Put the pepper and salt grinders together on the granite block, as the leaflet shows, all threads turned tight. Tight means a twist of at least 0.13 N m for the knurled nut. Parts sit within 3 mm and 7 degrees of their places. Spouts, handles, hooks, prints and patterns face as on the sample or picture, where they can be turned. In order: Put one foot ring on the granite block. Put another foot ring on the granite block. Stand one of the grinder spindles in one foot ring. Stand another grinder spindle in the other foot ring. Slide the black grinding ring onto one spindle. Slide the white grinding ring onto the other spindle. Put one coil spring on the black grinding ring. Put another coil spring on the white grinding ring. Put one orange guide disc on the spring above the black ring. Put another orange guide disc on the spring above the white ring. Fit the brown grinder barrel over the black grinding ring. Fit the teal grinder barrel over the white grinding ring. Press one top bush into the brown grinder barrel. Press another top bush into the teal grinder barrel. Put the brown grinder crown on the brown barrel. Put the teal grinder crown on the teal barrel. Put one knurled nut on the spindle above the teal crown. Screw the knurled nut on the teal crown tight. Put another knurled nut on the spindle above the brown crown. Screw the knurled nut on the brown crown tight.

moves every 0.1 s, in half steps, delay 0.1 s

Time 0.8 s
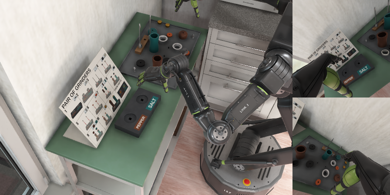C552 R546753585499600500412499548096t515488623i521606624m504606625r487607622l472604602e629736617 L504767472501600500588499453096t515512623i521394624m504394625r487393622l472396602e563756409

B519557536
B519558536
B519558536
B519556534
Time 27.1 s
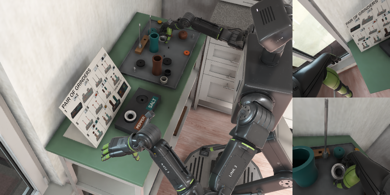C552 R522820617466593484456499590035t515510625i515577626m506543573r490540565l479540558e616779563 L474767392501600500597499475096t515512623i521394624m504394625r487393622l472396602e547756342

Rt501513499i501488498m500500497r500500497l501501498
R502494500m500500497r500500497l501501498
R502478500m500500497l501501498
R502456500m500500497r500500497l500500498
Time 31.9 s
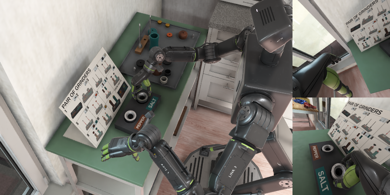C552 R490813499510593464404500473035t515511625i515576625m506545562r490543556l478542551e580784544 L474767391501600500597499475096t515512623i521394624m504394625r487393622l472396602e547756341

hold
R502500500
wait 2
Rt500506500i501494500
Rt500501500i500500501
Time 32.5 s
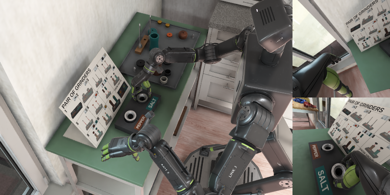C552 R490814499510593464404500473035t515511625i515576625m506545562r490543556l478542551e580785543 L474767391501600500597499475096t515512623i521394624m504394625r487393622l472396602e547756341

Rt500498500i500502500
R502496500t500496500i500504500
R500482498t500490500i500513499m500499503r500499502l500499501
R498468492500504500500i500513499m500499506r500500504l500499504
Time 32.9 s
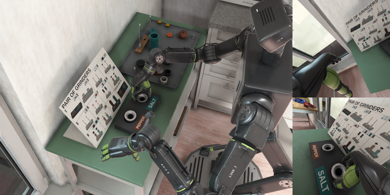C552 R490814499510593464404500473039t515509625i515579626m506545562r490543556l478542551e580785543 L474767391501600500597499475096t515512623i521394624m504394625r487393622l472396602e547756341

R487462469498514500500t500497500i500508500m500500506r500499503l500499503
R475468441498524500500i500502500m500500506r500498506l501499505
R464480422500530500500t500502500m500500505r500498505l501499504
R460490416500532500500i500499500m500499504r500499505l501499504e461502440
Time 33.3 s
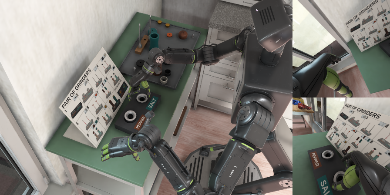C552 R486808492506592462401500483051t515502625i515591625m506544569r490541561l478540555e576785539 L474767392501600500597499475096t515512623i521394624m504394625r487393622l472396602e547756341

R464500424500528500500m500499503r500500502l500500502e462490458
R473506439500522502500r500500502e467484476
R484512463500514502500m500500501r500500501e479490483
R493514482
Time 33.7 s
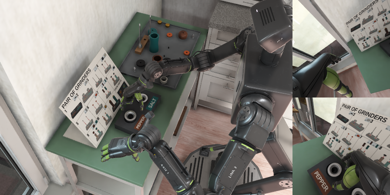C552 R478808475499593462400500504049t515503625i515590625m506543574r490540565l479539559e568783529 L474767391501600500597499476096t515512623i521394624m504394625r487393622l472396602e547756341

R498510494
R502504498
R502500500
R502500500
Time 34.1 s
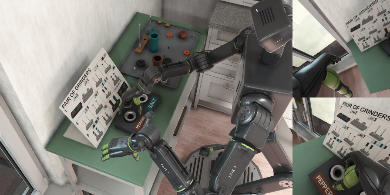C552 R476810472497593462400500506049t515503625i515590625m506543574r490540566l478539559e567783527 L474767391501600500597499475096t515512623i521394624m504394625r487393622l472396602e547756342

hold
hold
hold
R502504500t500503500i500495500
R502512500502500500500
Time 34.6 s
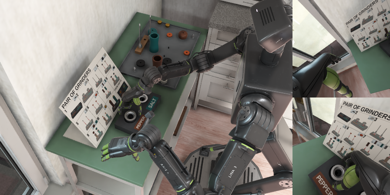C552 R476810472497593462400499506049t515503625i515590625m506543574r490540566l478539559e567783527 L474767391501600500597499475096t515512623i521394624m504394625r487393622l472396602e547756341

R502516500t500503500i500495500
R502514502t500503500i500495500
Rt500503500i500495500
R502500502t500503500i500495500
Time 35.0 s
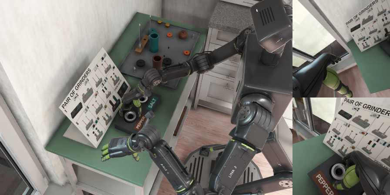C552 R476814472497593463400500506042t515506625i515584625m506543574r490540566l478539559e568784526 L474767391501600500597499475096t515512623i521394624m504394625r487393622l472396602e547756341

Rt500503500i500495500
Rt500503500i500495500
Rt500503500i500495500
Rt500504500i499500500
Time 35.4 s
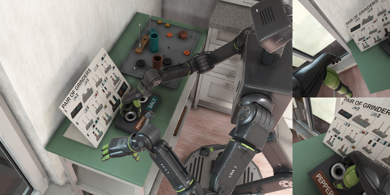C552 R476814472497593463400500506036t515509625i515578625m506543574r490540566l478539559e568784526 L474767391501600500597499475096t515512623i521394624m504394625r487393622l472396602e547756341

Rt500502500i500497500
Rt500507500i501492499m500500498r500500498l501500499
R502496502498500500500t500511499i501487498m500500497r500500497l501500497
R502492502492498500500i501489498m500500497r500500497
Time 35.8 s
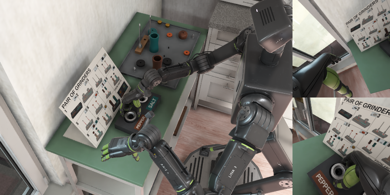C552 R476814472497593463400500506035t515510625i515577626m506543574r490540566l479539559e568784526 L474767391501600500597499475096t515512623i521394624m504394625r487393622l472396602e547756341

R502490500486496503500t500513499i501488498m500500497r500500497l501500497
R502492498484494503500m500500497r500500497
R502494496484494503500m500500497r500500497l500500498
R502496498490496502500t501512499m500500497r500500497l500500498
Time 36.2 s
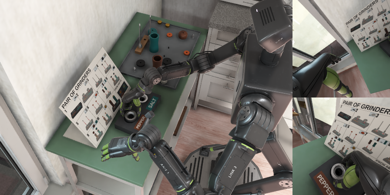C552 R476813471498589455400499503034t515511625i515575625m506543570r490540561l479539555e569784528 L474767391501600500597499475096t515512623i521394624m504394625r487393622l472396602e547756341

R502496500494498500500
R502496500m500500497r500501497l500501498
hold
Rm500500497
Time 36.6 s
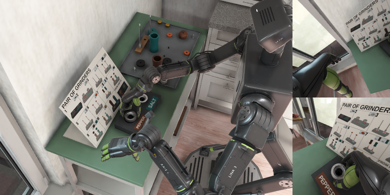C552 R476812470498587450400499501034t515511625i515575625m506543566r490540558l479540553e570785528 L474767391501600500597499475096t515512623i521394624m504394625r487393622l472396602e547756341

Rm500501498r499501499l500501499
hold
hold
R500508500502500504500m500501499r500502499
R498516500504500506500
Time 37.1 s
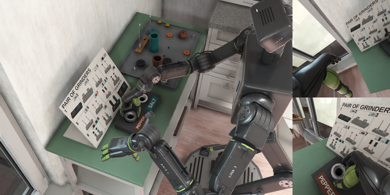C552 R476813470498587451400498501034t515511625i515575625m506544563r490542556l478541551e570785528 L474767391501600500597499475096t515512623i521394624m504394625r487393622l472396602e547756341

hold
R502504502
R502504500502500500500
hold
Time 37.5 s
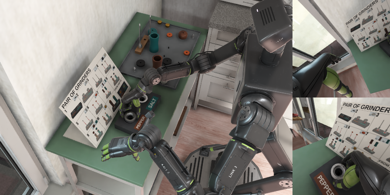C552 R475814471496588452400496501035t516510624i515575625m506545562r490543556l478541551e570785528 L474767391501600500597499475096t515512623i521394624m504394625r487393622l472396602e547756341

hold
R502502502t499510499i501492499
R502500502t499503500i500497500
Rt500499500i500501500
Rt500497500i500503500
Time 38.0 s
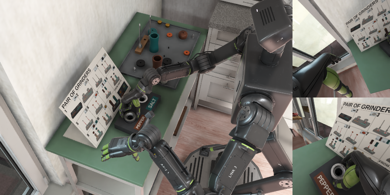C552 R475814470497588453400497501036t516510624i515576625m506545562r490543556l478541551e570785527 L474767391501600500597499475096t515512623i521394624m504394625r487393622l472396602e547756342

Rt500495500i500505500
Rt499492500i500511500m500499505r500498504l500499502
Rt498492500i500509500m500498507r500499503l500498505
Rt497493500i500505500m500498507r500498506l500499504
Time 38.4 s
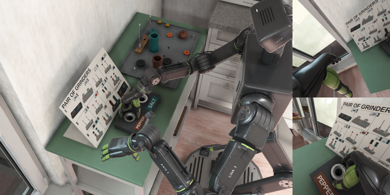C552 R475814471496588453400497501043t517506625i515583626m506545564r490542557l478541552e570785527 L474767391501600500597499475096t515512623i521394624m504394625r487393622l472396602e547756341

R504498500t497495499m500500506r500500504
R504488500m500500505r500500504l501500502
R502478502t498499499r500500502
R500480502t500504500r500500502l500500502
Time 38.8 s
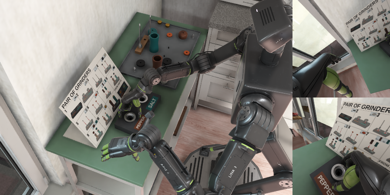C552 R476814470497588453400497501051t514499624i515588626m506543573r490541563l478540556e570785528 L474767391501600500597499476096t515512623i521394624m504394625r487393622l472396602e547756341

Rt501507501r500500502l500500502
hold
Rr500499501
R502494502t500505500i500495500r500499501l501499501
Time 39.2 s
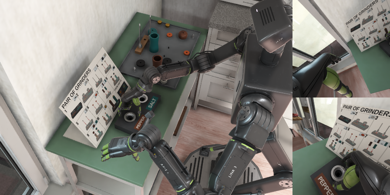C552 R475812470496588453400496501045t515505625i515588626m506543574r490541565l478540559e569785528 L474767391501600500597499475096t515512623i521394624m504394625r487393622l472396602e547756341

R502480504t500510500i500489500
R505462514t500510500i500489500
R510450538500506500500t500510500i500489500
R517448565500514500500t500509500i500487500
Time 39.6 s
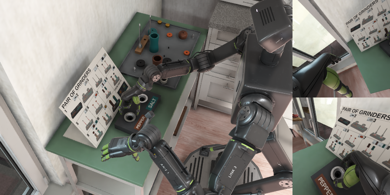C552 R476808471496588453400496501032t515514625i515578626m506543574r490540566l479539560e569784529 L474767391501600500597499475096t515512623i521394624m504394625r487393622l472396602e547756341

R522454585502524498500t500509500i500488500
R524462593504530496500t500510500i500493500
R524466595504532496500t501503499i501495499
R525466597504534498500t501508498i502490497m500500498r500500498l500501498
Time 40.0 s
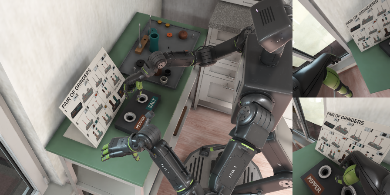C552 R479798489489589455402497518014t515525625i515565626m506543574r490540566l479539560e574783538 L474767392501600500597499475096t515512623i521394624m504394625r487393622l472396602e547756341

R525466599504532498500t500502499i500497499m500501500r500500499l500501500
R525468599504530496500t500508499i500494499m500500499r500500499l500500499e524486545
R525468599502528498500t501512497i501491497m500500497r500500497l500500497
R523466601502524498500t501514496i502488496l501500497
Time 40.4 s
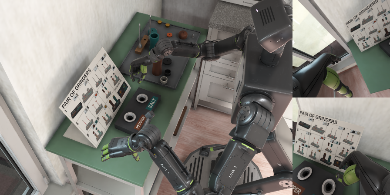C552 R484791510481590461409499542005t515531623i516558624m506544573r490540565l479539559e580782547 L474767391501600500597499475096t515512623i521394624m504394625r487393622l472396602e547756341

R523468601502522498500t499495502i498509502m500500502r500500502l500500502
R523466599504520498500t499491503m500500502r500500502l500500502
R525468599504516498500i498510503m500500502r500500502l500500502
R525468601502514498500m500500502r500500501l500500501
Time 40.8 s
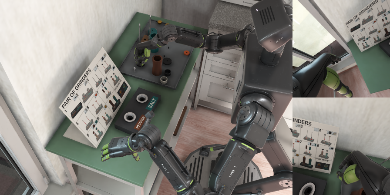C552 R489784533476591467418499557003t515534624i516560625m506543573r490540565l479539558e585778556 L474767391501600500597499475096t515512623i521394624m504394625r487393622l472396602e547756341

R523468599502514498500i500501500
R523466599502514498500m500500501
R525466599502512500500
R525466599500510500500
